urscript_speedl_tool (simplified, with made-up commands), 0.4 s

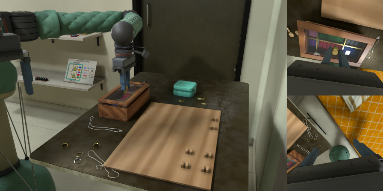R -298 195 474, 0 100 0, -72 0 -70, 110. L -77 349 943, 0 100 0, -37 0 -93, 22. Camera 441, 0 38 92, 100 1 0

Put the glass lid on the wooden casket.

right: speedl(in_tool([0.000, 0.000, 0.000, 0.00, 0.00, 0.00]), a=5)
right: rq_move(0)
left: speedl(in_tool([0.001, 0.000, 0.019, -0.01, 0.00, 0.01]), a=5)
left: rq_move(224)
